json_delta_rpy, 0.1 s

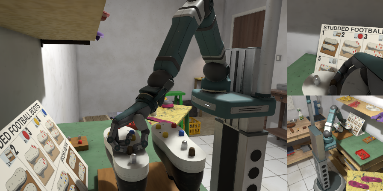R 558 435 182, 2 64 -77, 100 -4 0, 4, tips 18 32 106, 18 59 109, 6 43 73. Base. Camera 637 882 409, -24 -95 -19, -97 24 1

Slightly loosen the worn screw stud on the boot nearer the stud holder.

{"arm": {"position": {"x": -0.1, "y": -0.6, "z": -0.6}, "rotation": {"roll": -3.3, "pitch": -0.1, "yaw": 2.4}, "grip": 0.00}}
